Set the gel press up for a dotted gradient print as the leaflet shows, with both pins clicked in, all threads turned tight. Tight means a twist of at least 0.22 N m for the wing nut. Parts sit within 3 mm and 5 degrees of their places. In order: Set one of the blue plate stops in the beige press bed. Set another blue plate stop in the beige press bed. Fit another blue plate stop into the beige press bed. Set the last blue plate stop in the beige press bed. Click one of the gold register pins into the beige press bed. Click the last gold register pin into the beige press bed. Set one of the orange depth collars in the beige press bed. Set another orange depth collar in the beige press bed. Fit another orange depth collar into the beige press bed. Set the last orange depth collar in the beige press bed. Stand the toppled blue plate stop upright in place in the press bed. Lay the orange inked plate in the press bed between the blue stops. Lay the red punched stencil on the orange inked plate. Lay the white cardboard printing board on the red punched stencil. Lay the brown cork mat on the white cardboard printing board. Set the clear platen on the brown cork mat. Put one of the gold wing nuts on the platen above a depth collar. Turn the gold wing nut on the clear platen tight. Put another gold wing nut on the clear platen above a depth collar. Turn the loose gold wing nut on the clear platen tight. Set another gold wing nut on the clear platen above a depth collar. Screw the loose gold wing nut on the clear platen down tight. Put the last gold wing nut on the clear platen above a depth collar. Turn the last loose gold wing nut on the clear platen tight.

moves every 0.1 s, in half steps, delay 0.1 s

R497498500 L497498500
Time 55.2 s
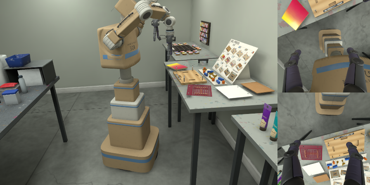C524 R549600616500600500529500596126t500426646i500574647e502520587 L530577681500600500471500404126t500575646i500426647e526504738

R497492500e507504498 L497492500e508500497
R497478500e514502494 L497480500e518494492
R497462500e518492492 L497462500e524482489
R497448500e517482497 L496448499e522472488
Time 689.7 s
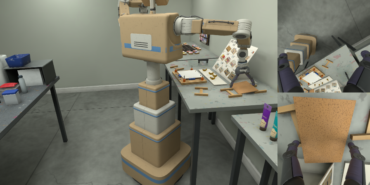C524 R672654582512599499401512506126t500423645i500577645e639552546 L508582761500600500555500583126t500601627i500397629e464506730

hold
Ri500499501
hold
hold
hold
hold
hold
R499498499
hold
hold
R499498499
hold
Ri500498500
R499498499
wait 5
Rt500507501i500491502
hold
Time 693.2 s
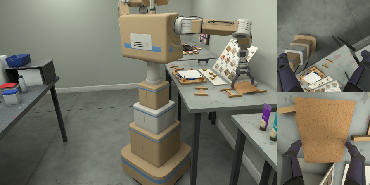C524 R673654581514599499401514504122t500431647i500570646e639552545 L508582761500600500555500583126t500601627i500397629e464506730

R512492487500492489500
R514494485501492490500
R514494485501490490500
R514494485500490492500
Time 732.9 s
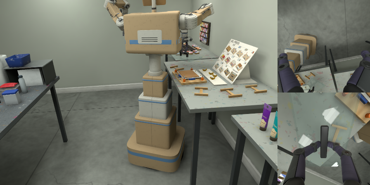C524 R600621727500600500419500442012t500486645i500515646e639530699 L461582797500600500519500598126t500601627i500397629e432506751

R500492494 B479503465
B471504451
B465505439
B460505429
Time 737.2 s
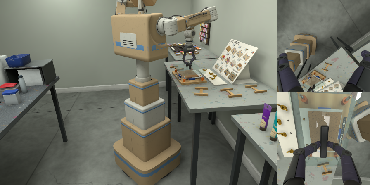C524 R592627651500600500400500493012t500486645i500515646e614534608 L505582779500600500565500576126t500601627i500397629e458506753

R500496497
R501500496500500503500
R501504496
R501504496
R500504497
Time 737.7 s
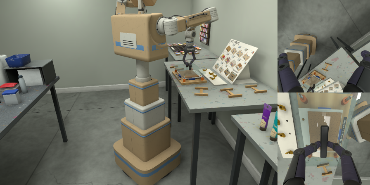C524 R593629651499600500400499493012t500486645i500515646e614535607 L505582779500600500565500576126t500601627i500397629e458506753

R499504499500500500500
R499504499
R500504497
R500504497
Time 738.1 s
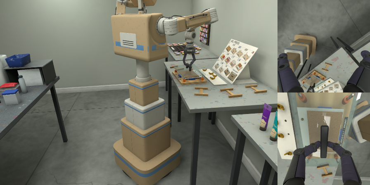C524 R593631651498600500400498493012t500486645i500515646e614537608 L505582779500600500565500576126t500601627i500397629e458506753

R500502497
R499502499
R499504499
R497504497
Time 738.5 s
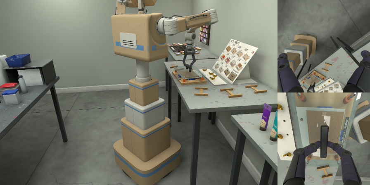C524 R593633651498600500400498493012t500486645i500515646e614538608 L505582779500600500565500576126t500601627i500397629e458506753

R498504496
R500504497
R500504497
R499504499
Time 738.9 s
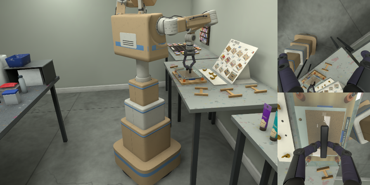C524 R593635651498600500400498493012t500486645i500515646e614540608 L505582779500600500565500576126t500601627i500397629e458506753

R500504497
R500502497
hold
R500492497
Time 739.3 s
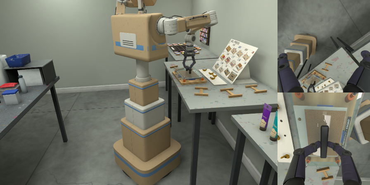C524 R593636651498600500400499493012t500486645i500515646e614541609 L505582779500600500565500576126t500601627i500397629e458506753

hold
hold
R497494497
hold
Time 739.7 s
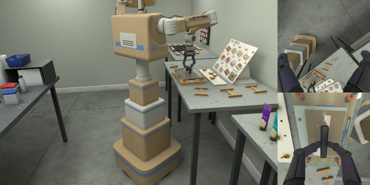C524 R593636651498600500400498493012t500486645i500515646e614541609 L506582779500600500565500576126t500601627i500397629e458506753

hold
R500494497
R500498497t500523489i500465479
Rt500499500i500499500
Rt500498500i500502500
Rt500496500i500503500
Rt500491500i500509500
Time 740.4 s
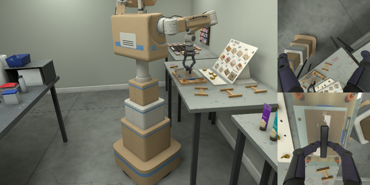C524 R593636651498600500400498493017t500483645i500517647e614541609 L505582779500600500565500576126t500601627i500397629e458506753

Rt500489501i500510500
Rt500493501
Ri500503500
hold
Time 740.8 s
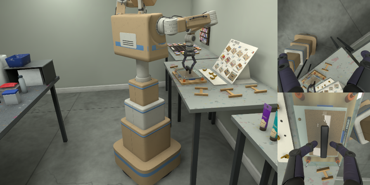C524 R593636651499600500400499493036t500474646i500526647e614541609 L505582779500600500565500576126t500601627i500397629e458506753

hold
R500470497
R500448497
R498456496
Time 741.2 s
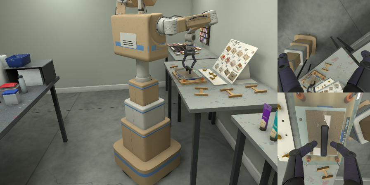C524 R593633651499600500400499493036t500474646i500526647e614540608 L505582779500600500565500576126t500601627i500397629e458506753

R498482496
hold
hold
hold
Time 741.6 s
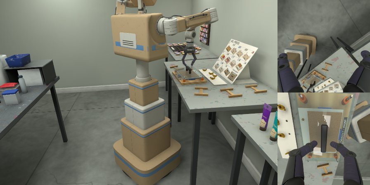C524 R593629651499600500400499493036t500474646i500526647e614536607 L505582779500600500565500576126t500601627i500397629e458506753

R515486489501498499500t500504500i500496500
R533476479500498497500t500510497i500486496
R561480464500496497500t500503500i500496500
R582492453500494500500t500512496i500483494
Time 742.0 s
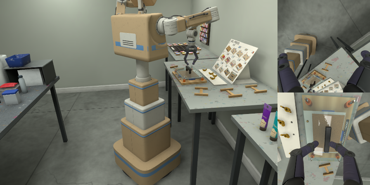C524 R597626649500600500400500492023t500480645i500519645e615535604 L505582779500600500565500576126t500601627i500397629e458506753

R596498447500492500500t500497502i500504502
R596498450500492500500t500497501
R594498448500492497500e504492452
R593500450500494497500
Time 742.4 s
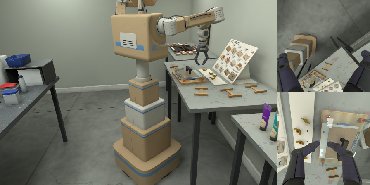C524 R617626639499600500401499486023t500479646i500519646e617535591 L506582779500600500565500576126t500601627i500397629e458506753

R587512453501494499500
R579530456500494500500
R551558471
R525578485500498497500
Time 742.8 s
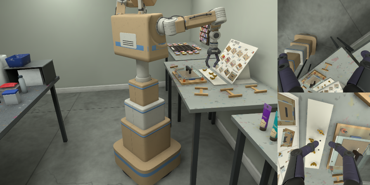C524 R634631629499600500402499482027t500478646i500521647e618536584 L505582779500600500565500576126t500601627i500397629e458506753

R504572496500498497500
R497554497
R496528499
hold
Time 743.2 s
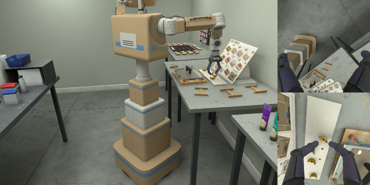C524 R636645628499600500402499481027t500478646i500521647e619544586 L506582779500600500565500576126t500601627i500397629e458506753

R497498500
hold
hold
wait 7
R499516501500498500500
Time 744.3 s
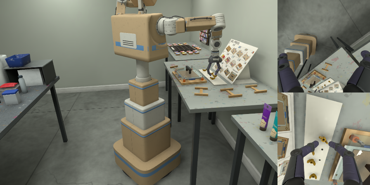C524 R636645628500600500402500481027t500478646i500521647e619545586 L506582779500600500565500576126t500601627i500397629e458506753

R497532503500494500500
R497538500
R499530499501498499500
R499516499
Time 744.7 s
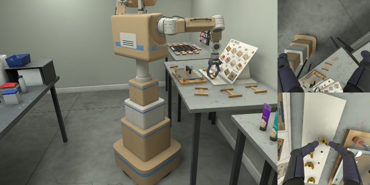C524 R636651629499600500402499479027t500478646i500521647e619548588 L506582779500600500565500576126t500601627i500397629e458506753

hold
hold
Rt500505500i500495500
hold
